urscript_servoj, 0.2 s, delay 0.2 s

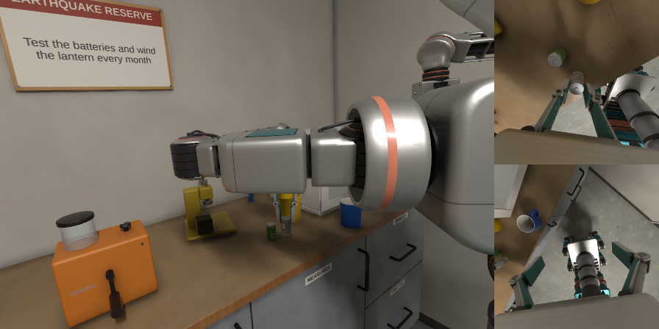R joints 124 10 -91 94 -95 113 -132, 418 10 319, 0 0 -100, 0 -100 0, 144. L joints 101 87 -98 128 -125 122 -5, 338 459 106, -16 1 -99, -7 -100 0, 32. Torso joints 289. Camera -413 406 440, 96 22 -19, 20 -98 -8
servoj([2.1647, 0.1757, -1.5837, 1.6452, -1.6517, 1.9734, -2.3107]) # right
rq_move(0) # right
servoj([1.7702, 1.5222, -1.7156, 2.2280, -2.1791, 2.1248, -0.0876]) # left
rq_move(198) # left
set_torso([0.289])

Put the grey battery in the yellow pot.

servoj([2.1657, 0.1766, -1.5846, 1.6455, -1.6498, 1.9722, -2.3108]) # right
servoj([1.8630, 1.2800, -1.6726, 1.8787, -2.1486, 2.2581, 0.0047]) # left
rq_move(255) # left
